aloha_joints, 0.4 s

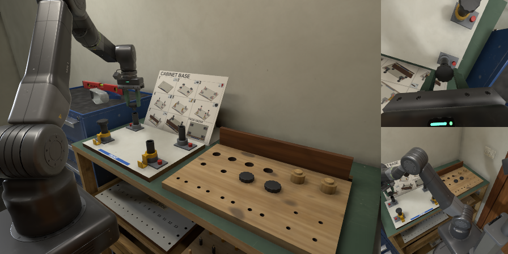R joints -38 46 65 0 68 -166, 567 320 146, 0 0 -100, -42 91 0, 43. Torso joints 493. Base. Camera -50 -575 443, 69 61 -37, 65 -76 -4
[-0.671, 0.806, 1.135, 0.000, 1.195, -2.899, 0.39, 0.493, 0.000, 0.000, 0.000]

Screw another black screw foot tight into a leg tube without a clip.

[-0.670, 0.812, 1.140, 0.000, 1.185, -2.900, 0.31, 0.493, 0.000, 0.000, 0.000]
